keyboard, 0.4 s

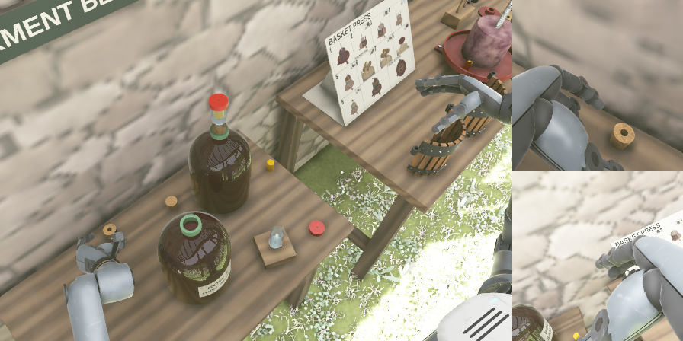R 409 659 641, -83 55 -3, -9 -8 99, 96, tips 17 -13 122, 29 106 124, 6 107 125, -18 107 121. L -333 1018 473, 12 69 72, 99 -12 -5, 43, tips 17 -5 123, 27 -87 125, 6 -44 75, -13 -40 67. Camera 1104, 4 82 57, 100 -5 0

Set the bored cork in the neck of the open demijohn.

L> a15 f28 w8 q1 l1
